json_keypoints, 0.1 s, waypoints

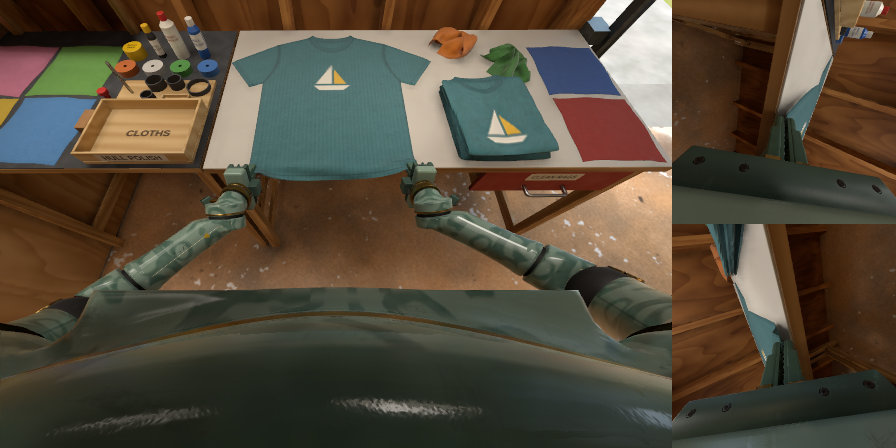R 535 -215 839, 90 0 -43, -43 1 -90, 3. L 530 240 840, 91 -1 -42, 42 1 91, 3. Base. Head 0 66. Camera 110 0 1399, 41 0 -91, 0 -100 0
{"right": {"points": [426.6, -215.3, 890.9, 540.0, -215.0, 849.9, 530.1, -214.8, 829.0]}, "left": {"points": [420.8, 241.3, 889.9, 534.7, 239.7, 850.4, 525.3, 239.5, 829.7]}, "base": [0.0, 0.0, 0.000], "head": [-0.001, 1.151]}

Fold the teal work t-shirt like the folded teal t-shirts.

{"right": {"points": [420.0, -215.8, 904.6, 533.7, -215.7, 864.6, 524.6, -215.6, 844.9]}, "left": {"points": [414.4, 242.1, 904.0, 528.6, 240.4, 865.2, 519.0, 240.1, 844.0]}, "base": [0.1, 0.5, 0.000]}
